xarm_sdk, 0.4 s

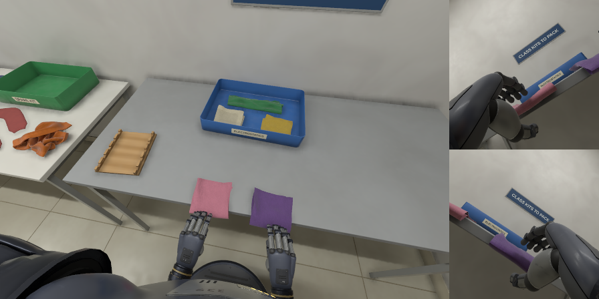R 289 -108 -6, 87 12 -48, 47 6 88, 55, tips 14 12 125, 21 82 126, 4 82 125, -12 83 122, -27 85 109. L 291 105 -8, 87 -13 -47, -47 7 -88, 55, tips 15 -12 124, 21 -82 126, 4 -82 126, -13 -83 122, -27 -85 110. Base. Head 10 52. Camera 123 13 641, 61 11 -79, 17 -98 0
right.set_servo_cartesian([288.9, -108.5, -6.0, 118.5, 0.0, 97.5])
right.set_gripper_position(489)
right.move_thumb(14.5, 11.7, 124.5)
right.move_index(21.2, 81.9, 125.5)
right.move_middle(4.1, 81.9, 125.3)
right.move_ring(-12.4, 82.7, 122.0)
right.move_little(-27.4, 84.5, 109.5)
left.set_servo_cartesian([290.8, 105.2, -7.9, -118.1, -0.2, -98.6])
left.set_gripper_position(491)
left.move_thumb(14.6, -11.6, 124.3)
left.move_index(21.5, -82.0, 125.7)
left.move_middle(3.9, -82.2, 125.5)
left.move_ring(-12.9, -82.7, 121.6)
left.move_little(-27.2, -84.8, 109.5)
base.move(0.0, 0.0, 0.0)
head.move(10.0, 52.1)

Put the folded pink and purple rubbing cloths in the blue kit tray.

right.set_servo_cartesian([297.4, -108.1, -6.0, 118.1, 0.5, 97.5])
right.set_gripper_position(503)
right.move_thumb(15.5, 10.7, 124.5)
right.move_index(21.2, 82.9, 125.5)
right.move_middle(4.1, 82.9, 125.3)
right.move_ring(-12.4, 83.7, 122.0)
right.move_little(-27.4, 85.5, 109.5)
left.set_servo_cartesian([298.5, 105.4, -6.1, -117.7, -0.1, -98.1])
left.set_gripper_position(505)
left.move_thumb(14.7, -11.4, 124.3)
left.move_index(21.4, -82.2, 125.7)
left.move_middle(4.0, -82.5, 125.5)
left.move_ring(-12.9, -82.9, 121.6)
left.move_little(-27.2, -85.8, 109.5)
base.move(0.2, 0.0, 0.0)
head.move(10.1, 52.1)
